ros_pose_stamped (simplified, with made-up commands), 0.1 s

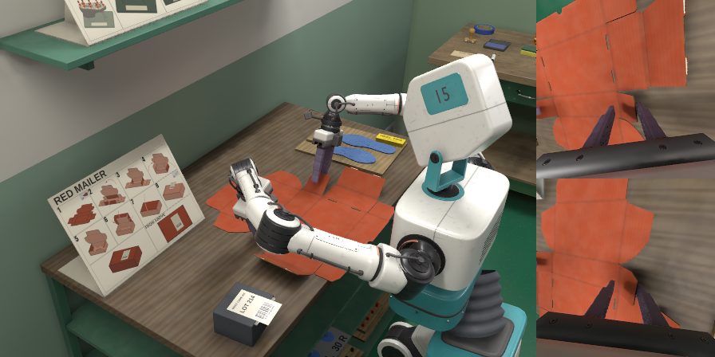R 538 -233 49, 0 33 -94, -1 -94 -33, 51. L 540 103 48, 0 -33 -95, 1 95 -33, 50. Base. Camera -224 1209 1106, 47 -69 -55, -83 -56 0
right_pose: {position: {x: 0.5380, y: -0.2328, z: 0.0490}, orientation: {x: -0.986, y: 0.003, z: -0.001, w: 0.166}}
right_gripper: {position: 0.0505}
left_pose: {position: {x: 0.5404, y: 0.1027, z: 0.0484}, orientation: {x: 0.003, y: 0.986, z: -0.166, w: 0.000}}
left_gripper: {position: 0.0497}
base: {forward: 0.0000, left: 0.0000, turn_left: 0.000}

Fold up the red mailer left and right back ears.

right_pose: {position: {x: 0.5383, y: -0.2116, z: 0.0671}, orientation: {x: -0.986, y: 0.003, z: -0.001, w: 0.166}}
left_pose: {position: {x: 0.5405, y: 0.0815, z: 0.0665}, orientation: {x: 0.002, y: 0.986, z: -0.166, w: 0.001}}
base: {forward: -0.0001, left: 0.0000, turn_left: 0.000}
